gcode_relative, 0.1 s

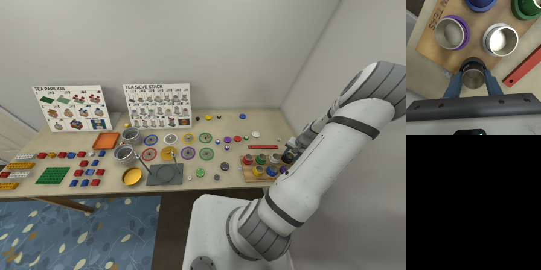R 459 -276 48, 0 0 -100, 61 79 0, 43. Base. Head 8 51. Camera -1 161 731, 62 9 -78, 14 -99 0

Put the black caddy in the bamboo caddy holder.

G91 G1 X0.0 Y-0.1 Z-1.1 A0.0 B0.0 C0.0 S31.6
